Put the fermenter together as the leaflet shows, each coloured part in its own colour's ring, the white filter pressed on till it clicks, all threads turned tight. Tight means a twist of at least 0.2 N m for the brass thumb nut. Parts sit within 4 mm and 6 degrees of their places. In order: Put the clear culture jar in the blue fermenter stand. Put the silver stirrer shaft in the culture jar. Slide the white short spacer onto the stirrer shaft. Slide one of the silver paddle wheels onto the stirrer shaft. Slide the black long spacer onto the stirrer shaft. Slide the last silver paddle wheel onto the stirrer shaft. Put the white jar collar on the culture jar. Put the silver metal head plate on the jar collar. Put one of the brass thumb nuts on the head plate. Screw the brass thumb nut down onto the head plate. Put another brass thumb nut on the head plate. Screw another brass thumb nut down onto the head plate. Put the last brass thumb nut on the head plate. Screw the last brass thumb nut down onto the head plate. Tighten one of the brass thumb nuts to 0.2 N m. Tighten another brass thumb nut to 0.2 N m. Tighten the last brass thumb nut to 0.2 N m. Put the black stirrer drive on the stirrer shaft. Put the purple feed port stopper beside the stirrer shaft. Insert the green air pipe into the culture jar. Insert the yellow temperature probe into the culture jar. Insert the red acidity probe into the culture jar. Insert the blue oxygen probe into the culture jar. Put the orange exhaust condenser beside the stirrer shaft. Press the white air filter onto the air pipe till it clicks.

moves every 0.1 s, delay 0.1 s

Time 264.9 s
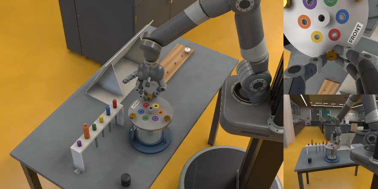C546 R508801548500600500403500522018t500479676i530515679m500521679r470625657e584670537

Rt500518494i500489495m500487496r500494505
Rt500523491i500485493m500483494r500493506
Rr500492506
Rt500521491i500484493m500483494r500492506
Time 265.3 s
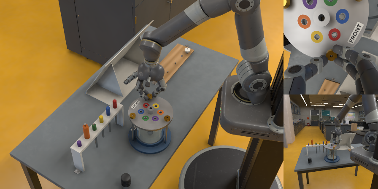C546 R508801548500600500403500523013t500482675i530513678m500518678r470619662e584670537

Rt500523489i500482492m500481493r500492506
Rt500526487i500480490m500479491r500492505
Rt500527486i500479490m500478491r500492505
Rm500479491r500492505
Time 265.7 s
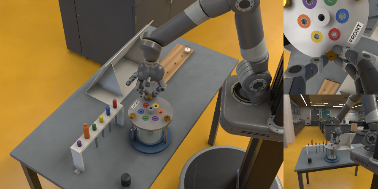C546 R508801548500600500403500523011t500482675i530512677m500517678r470609669e584670537

Ri500479490r500492505
R500499499500509500500r500492504
R502499498500526500500
R503499497500537500500r500495502
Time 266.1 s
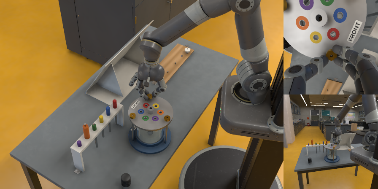C546 R508801548500600500406500533011t500483675i530512677m500517678r470599674e584670537

R503499497500541500500e502499493
R502499497500542500500
R502499496500541500500
R501499496500541500500
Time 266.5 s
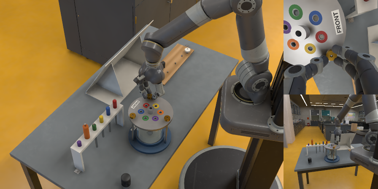C546 R509801547500600500443500582011t500483675i530511677m500517678r470596676e585670534

R501499496500541500500
R500499496500541500500
R499499496500541500500t500524488i500483491m500480491r500498501
R499499497500532500500t500519492i500487494m500484494r500497501
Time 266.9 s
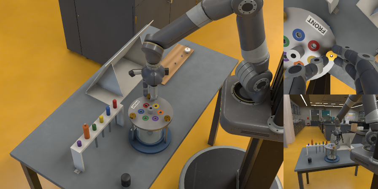C546 R510801545500600500502500600011t500483675i530511677m500517678r470596676e585670533

R499499499500515501500t500521491i500486494m500483493r500498501
R500499500500504501500t500524489i500484493m500480492
Rt500526487i500482491m500477490
Rr500501500
